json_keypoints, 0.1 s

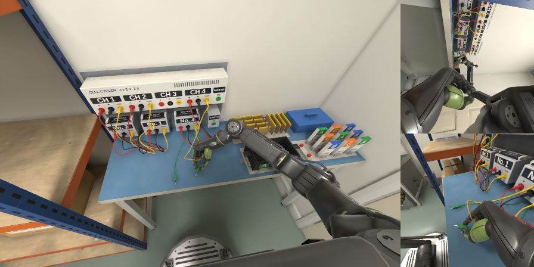R 411 -52 41, -57 29 -77, 54 84 -8, 1, tips 15 35 124, 17 56 125, 7 45 63, -10 42 56, -22 42 51. L 71 213 47, -6 -74 66, -96 22 15, 10, tips 15 -34 125, 21 -59 126, 4 -59 126, -13 -60 122, -28 -62 109. Base. Head -9 49. Camera 98 -10 611, 65 -10 -75, -15 -99 0
{"right": {"points": [478.9, -86.9, 133.1, 405.0, -60.3, 41.8, 416.2, -43.0, 40.1], "thumb": [15.2, 35.1, 124.5], "index": [16.8, 56.5, 125.5], "middle": [6.7, 45.1, 62.6], "ring": [-10.3, 42.4, 55.8], "little": [-22.1, 41.9, 51.0]}, "left": {"points": [78.2, 302.4, -32.5, 56.4, 216.3, 49.6, 85.3, 209.8, 45.0], "thumb": [15.1, -34.1, 124.6], "index": [21.0, -58.9, 125.6], "middle": [4.1, -59.3, 125.6], "ring": [-12.5, -60.3, 121.8], "little": [-27.6, -61.8, 109.4]}, "base": [0.0, 0.0, 0.000], "head": [-0.149, 0.848]}

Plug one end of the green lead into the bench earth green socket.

{"right": {"points": [467.8, -116.7, 162.5, 405.8, -68.5, 71.1, 421.7, -55.7, 69.4], "thumb": [16.2, 46.1, 121.5], "index": [17.9, 45.5, 122.5], "middle": [6.7, 45.1, 62.2], "ring": [-10.3, 43.5, 55.8], "little": [-21.7, 42.1, 51.2]}, "left": {"points": [78.0, 302.2, -32.5, 56.3, 216.1, 49.6, 85.1, 209.6, 45.1], "thumb": [15.2, -34.2, 124.6], "middle": [4.1, -59.3, 125.7], "ring": [-12.5, -60.2, 121.9], "little": [-27.5, -61.4, 109.4]}, "base": [0.1, 0.1, 0.000]}
